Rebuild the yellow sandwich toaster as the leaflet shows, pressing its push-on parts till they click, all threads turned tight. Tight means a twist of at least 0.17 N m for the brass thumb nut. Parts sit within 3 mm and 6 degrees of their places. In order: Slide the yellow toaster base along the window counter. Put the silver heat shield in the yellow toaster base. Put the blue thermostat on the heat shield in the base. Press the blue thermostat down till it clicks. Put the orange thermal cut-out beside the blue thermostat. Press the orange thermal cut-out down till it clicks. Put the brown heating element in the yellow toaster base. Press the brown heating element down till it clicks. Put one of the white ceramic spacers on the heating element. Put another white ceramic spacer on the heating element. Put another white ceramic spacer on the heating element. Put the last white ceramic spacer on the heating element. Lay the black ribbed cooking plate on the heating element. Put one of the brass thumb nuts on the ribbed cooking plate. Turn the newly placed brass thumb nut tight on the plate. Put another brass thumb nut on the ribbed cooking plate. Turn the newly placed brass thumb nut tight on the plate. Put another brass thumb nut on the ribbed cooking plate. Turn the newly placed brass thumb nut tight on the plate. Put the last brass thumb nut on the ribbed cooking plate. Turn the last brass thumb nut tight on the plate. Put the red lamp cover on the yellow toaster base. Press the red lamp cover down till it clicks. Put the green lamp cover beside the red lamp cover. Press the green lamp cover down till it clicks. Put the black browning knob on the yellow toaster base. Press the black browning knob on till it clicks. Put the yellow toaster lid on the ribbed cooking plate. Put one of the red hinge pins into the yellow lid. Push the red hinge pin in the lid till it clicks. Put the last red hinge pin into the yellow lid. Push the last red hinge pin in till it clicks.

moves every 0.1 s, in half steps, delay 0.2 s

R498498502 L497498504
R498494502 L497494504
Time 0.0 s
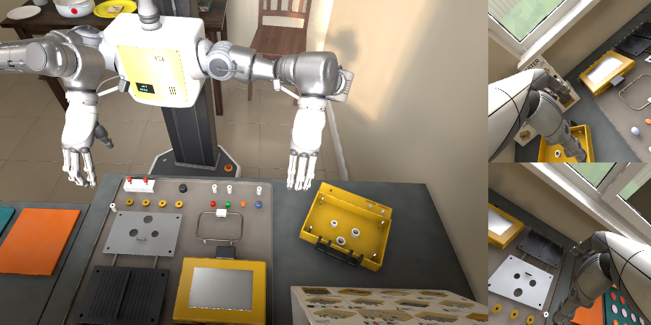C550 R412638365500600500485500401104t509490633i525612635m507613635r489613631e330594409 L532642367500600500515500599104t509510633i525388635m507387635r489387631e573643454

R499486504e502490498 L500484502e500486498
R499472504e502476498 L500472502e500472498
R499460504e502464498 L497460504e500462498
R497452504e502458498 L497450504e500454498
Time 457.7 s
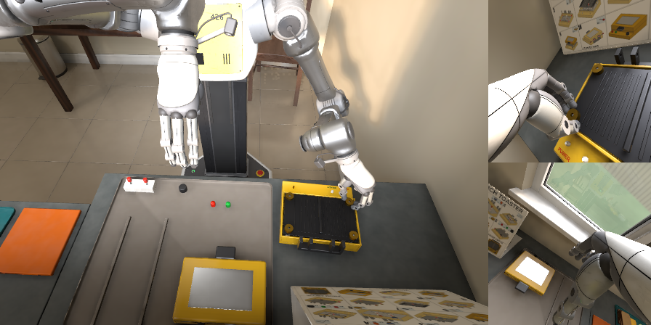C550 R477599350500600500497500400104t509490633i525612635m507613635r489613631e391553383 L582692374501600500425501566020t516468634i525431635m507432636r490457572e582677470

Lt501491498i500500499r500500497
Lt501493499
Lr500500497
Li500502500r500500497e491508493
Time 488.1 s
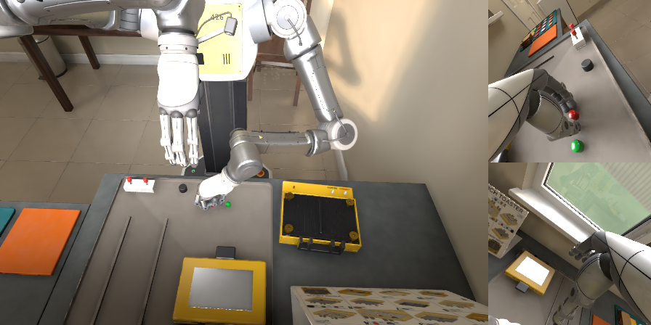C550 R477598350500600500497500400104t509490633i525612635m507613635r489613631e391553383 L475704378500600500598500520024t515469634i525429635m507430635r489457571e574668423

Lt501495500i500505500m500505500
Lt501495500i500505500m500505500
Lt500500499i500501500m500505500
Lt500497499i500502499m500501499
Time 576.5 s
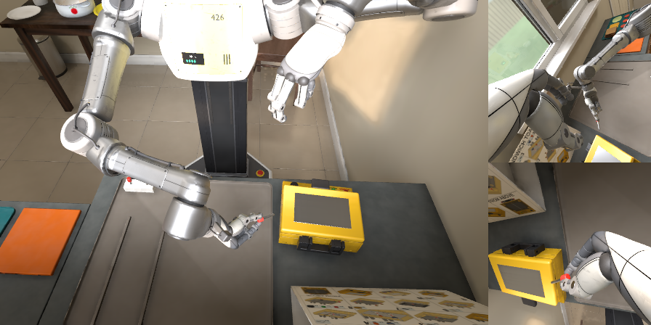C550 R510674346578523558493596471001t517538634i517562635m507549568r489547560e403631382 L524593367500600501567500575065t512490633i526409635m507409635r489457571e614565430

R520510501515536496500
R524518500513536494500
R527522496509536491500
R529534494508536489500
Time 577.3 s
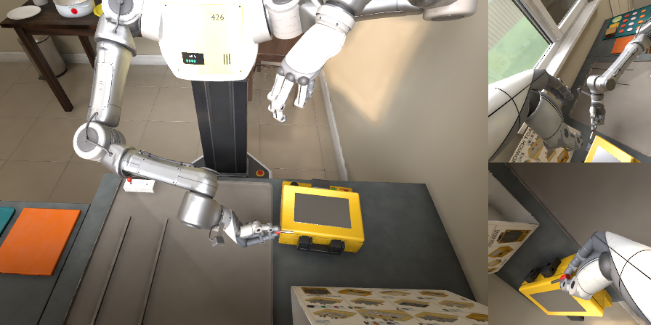C550 R522686342599505512495600493001t517538634i517562635m507549568r489547560e402648391 L524593367500600501567500575065t512490633i526409635m507409635r489457571e614565430

R500520502
hold
hold
R498498502
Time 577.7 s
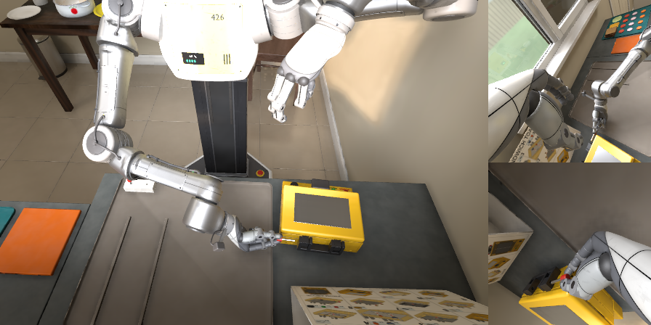C550 R523692342600504509496600494001t517538634i517562635m507549568r489547560e403651393 L524593367500600501567500575065t512490633i526409635m507409635r489457571e614565430

hold
R502500502500500502500
R512502504
R516504504500500502500
R511504506
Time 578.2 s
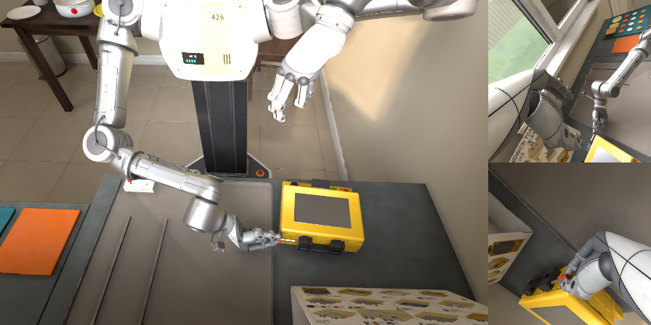C550 R523692342599505509495600494001t517538634i517562635m507549568r489547560e404651393 L524593367500600501567500575065t512490633i526409635m507409635r489457571e614565430

R505502505
R503502505
hold
R504500503
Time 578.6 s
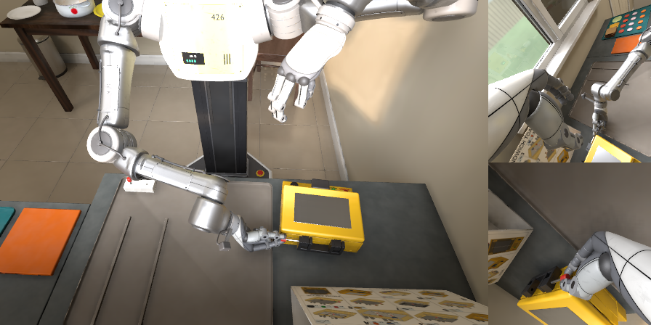C550 R526694342599506509494600494001t517538634i517562635m507549568r489547560e407651393 L524593367500600501567500575065t512490633i526409635m507409635r489457571e614565430

R504498503
R506496501
hold
hold
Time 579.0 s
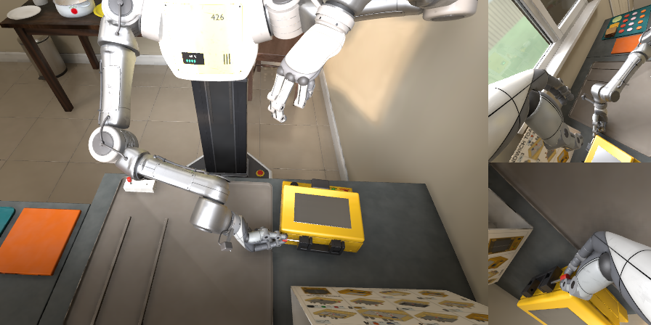C550 R527694342599506509495600494001t517538634i517562635m507549568r489547560e407652393 L524593367500600501567500575065t512490633i526409635m507409635r489457571e614565430

hold
hold
hold
R497498504
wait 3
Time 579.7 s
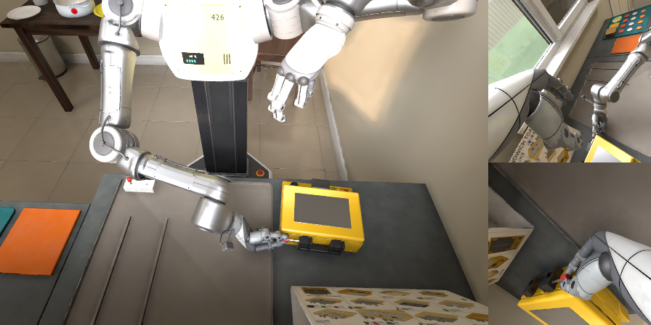C550 R528694342599506509494600494001t517538634i517562635m507549568r489547560e408651393 L524593367500600501567500575065t512490633i526409635m507409635r489457571e614565430

R497498504
R499498506500502500500
R503498505
R508498503
R510498502
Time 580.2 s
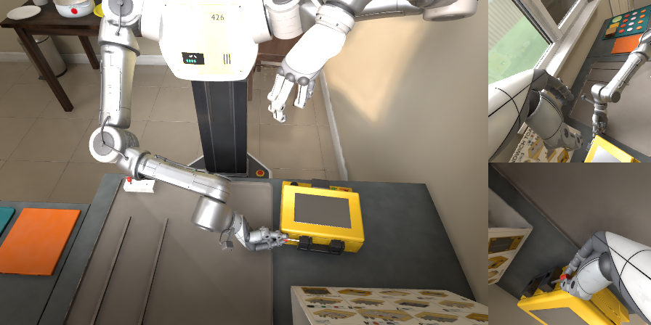C550 R528694343600506508494600494001t517538634i517562635m507549568r489547560e407652393 L524593367500600501567500575065t512490633i526409635m507409635r489457571e614565430

R508498501
R504498501
hold
hold
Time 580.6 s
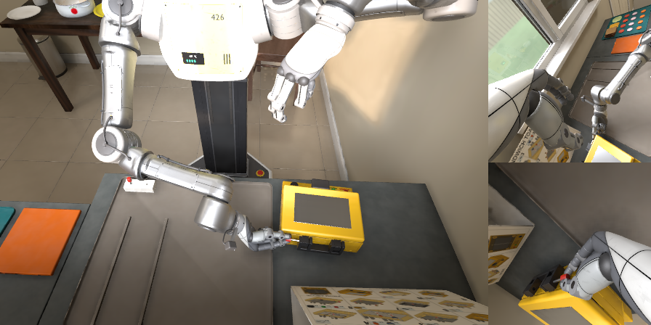C550 R530694342600506508494600494001t517538634i517562635m507549568r489547560e409652393 L524593367500600501567500575065t512490633i526409635m507409635r489457571e614565430

hold
R491498503
R485496504500500502500
R490496500501498504500
R498494500501498506500
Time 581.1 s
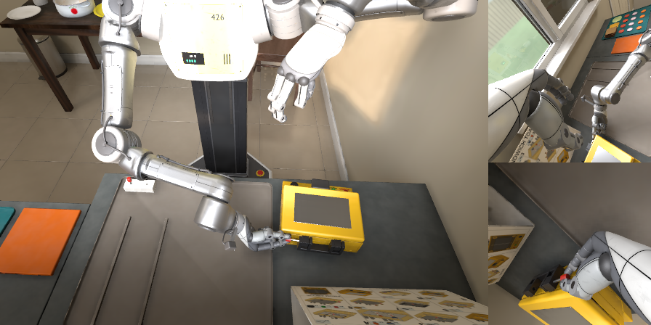C550 R529694342600506508494600494001t517538634i517562635m507549568r489547560e409652393 L524593367500600501567500575065t512490633i526409635m507409635r489457571e614565430

R502494502501500508500
R501494504501506508500
R499496506499512504500
R498498510498514498500
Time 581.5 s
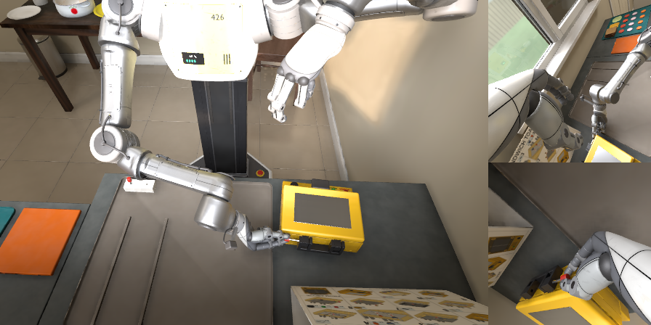C550 R529693342599511508489599495001t517538634i517562635m507549568r489547560e409650392 L524593367500600501567500575065t512490633i526409635m507409635r489457571e614565430

R499502508498510490500e492520515
R499506504498504484500t504515495i503483493e494520515
R500508502498498484500
R498506500496492485500
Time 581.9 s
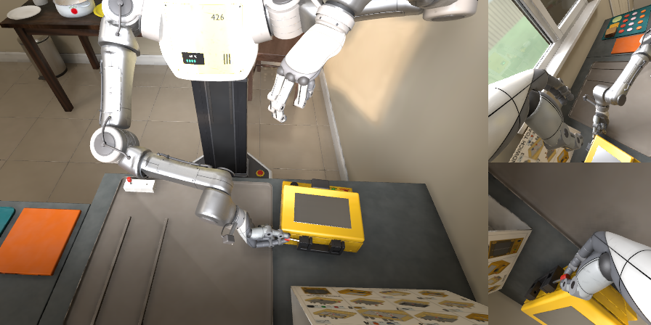C550 R529694343600506500494600494001t517538634i518562636m507549568r489547560e407654395 L524593367500600501567500575065t512490633i526409635m507409635r489457571e614565430

R499502496498486490500
R499500494499484496500e515476480
R499496494499484504500
R497492493500484510500
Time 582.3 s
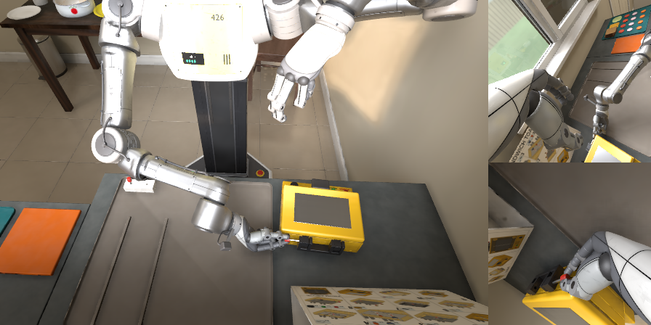C550 R529695342600498508502600493001t517538634i518562635m507549568r489547560e408653394 L524593367500600501567500575065t512490633i526409635m507409635r489457571e614565430

R498488498502490514500
R498488502501496518500t504515495
R497490504499504518500t504516495
R499492506500510514500t504516495
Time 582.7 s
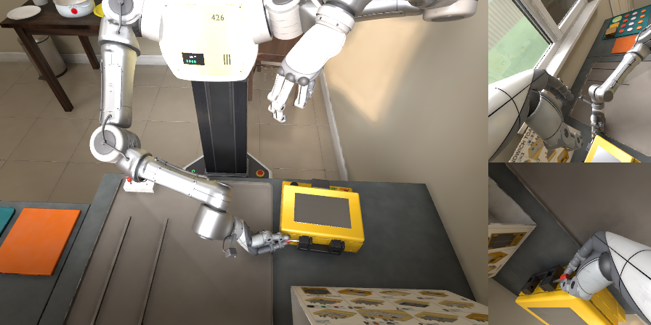C550 R529694342599506516495600494001t517538634i518562635m507549568r489547560e410648390 L524593367500600501567500575065t512490633i526409635m507409635r489457571e614565430

R499494508501514508500t504515495
R498496510500518502500t505516495e489504504
R500500510499518496500t505516495
R500502510498512490500t505516495
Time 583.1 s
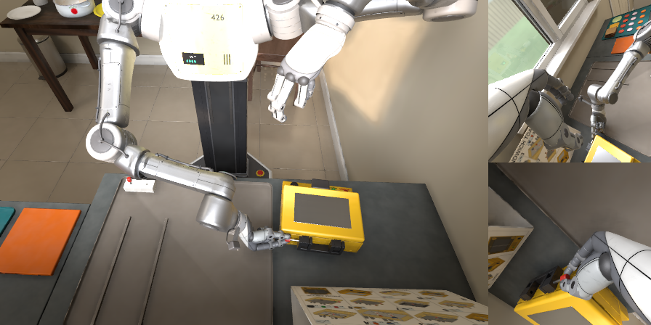C550 R529693342599515508486599495001t516538634i518562635m507549568r489547560e410645389 L524593367500600501567500575065t512490633i526409635m507409635r489457571e614565430

R497504504498498488500t505516495
R499504496500486490500t505516495
R503500496499488494500t505516495
R506498499t505516495
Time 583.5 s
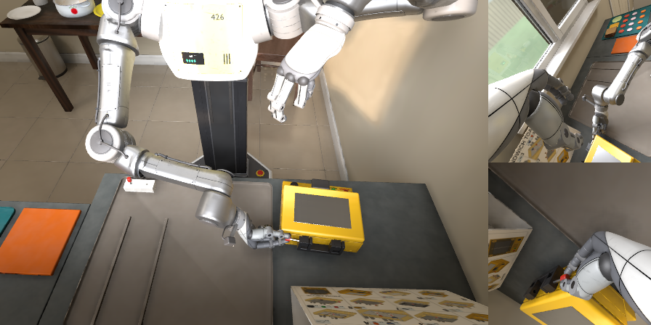C550 R529694342600507506493600494001t516538634i518562635m507549568r489547560e408648391 L524593367500600501567500575065t512490633i526409635m507409635r489457571e614565430

Rt505516495
Rt505516495
Rt505516495
Rt506516495
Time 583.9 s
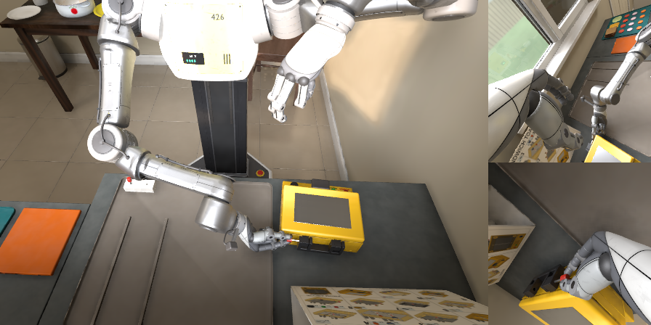C550 R530694342600506508494600494001t516538634i518562635m507549568r489547560e409647390 L524593367500600501567500575065t512490633i526409635m507409635r489457571e614565430

R500496502t506516495
R508496501500502500500t506516495
R514498500t506516495
R514498500t506516495
R510498500t506516495
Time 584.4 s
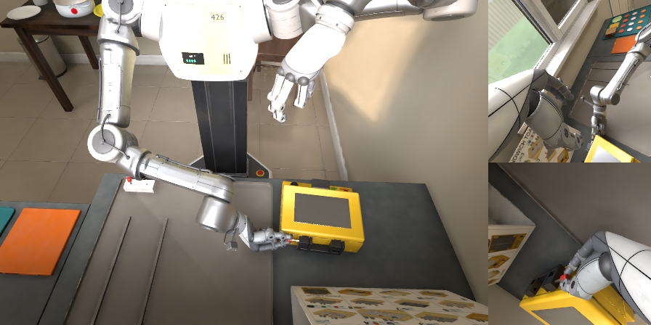C550 R531694342600506507494600494001t516538634i518562635m507549568r489547560e410647390 L524593367500600501567500575065t512490633i526409635m507409635r489457571e614565430

R508498501t506516495
R506498503t506516495
Rt506516495i502484494
Rt506516495
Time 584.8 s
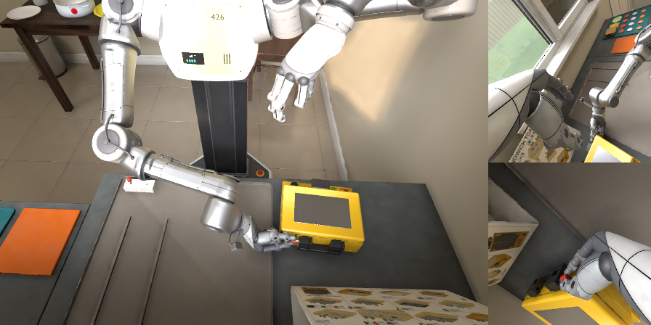C550 R533694341600507507494600494001t516538634i518562635m507549568r489547560e413647390 L524593367500600501567500575065t512490633i526409635m507409635r489457571e614565430

Rt506516495
Rt506516495
Rt506516495
R495498505t506516495
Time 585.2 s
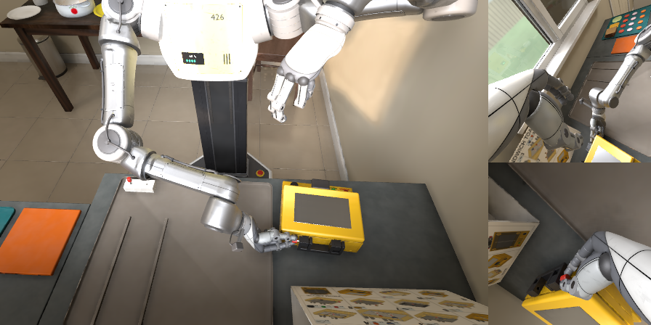C550 R534694341600507507494600494001t516538634i518562635m507549568r489547560e413647390 L524593367500600501567500575065t512490633i526409635m507409635r489457571e614565430

R489498506t506516495
R493498505t506517495
R500498502502500502500t506517495
R502498502501500504500t506516495
R502498502499502504500t506516495e505490493
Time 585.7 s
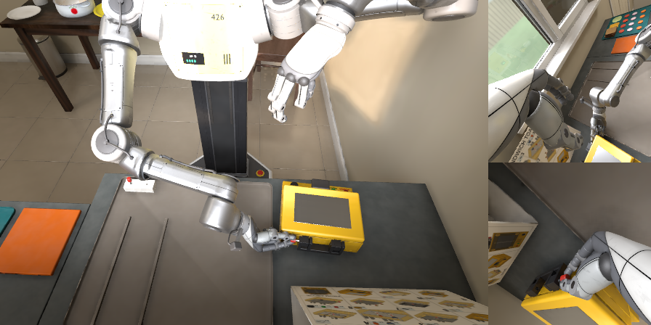C550 R533694342600507507494600494001t516538634i518562635m507549568r489547560e412647390 L524593367500600501567500575065t512490633i526409635m507409635r489457571e614565430

R501498504500506502500t507516495
R501498504500508500500t507516495
R501498506499506496500t507516495
R501500506499502492500t507516495
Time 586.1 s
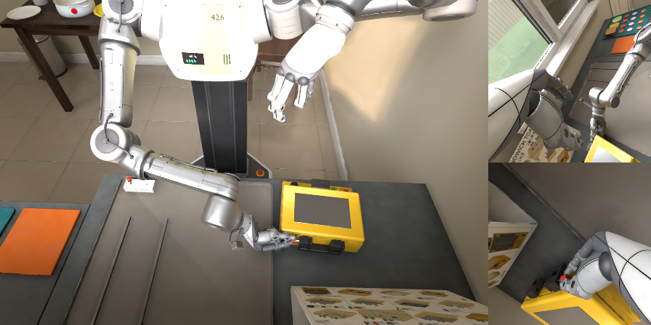C550 R533694341599509504491599494001t516538634i518562635m507549568r489547560e411647390 L524593367500600501567500575065t512490633i526409635m507409635r489457571e614565430

R501500504499500492500t507517495
R501500504499498492500t507517494
R502500502501494494500t507517494
R502500502500492498500t507516494
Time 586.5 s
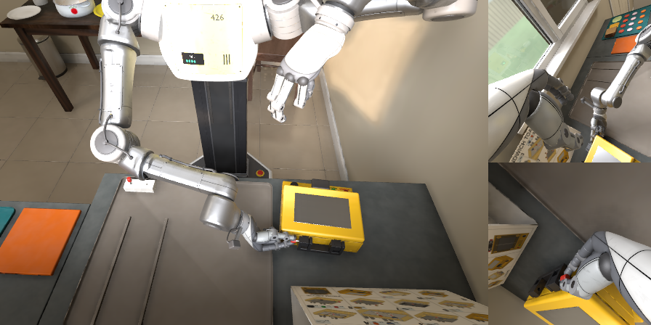C550 R533694341600505503495600493001t516538634i518562635m507548567r489547560e411648391 L524593367500600501567500575065t512490633i526409635m507409635r489457571e614565430

R502498502500494500500t507516495
R502496502499494504500t507516495
R502496502501496506500t507516495
R500496502501498508500t507517495
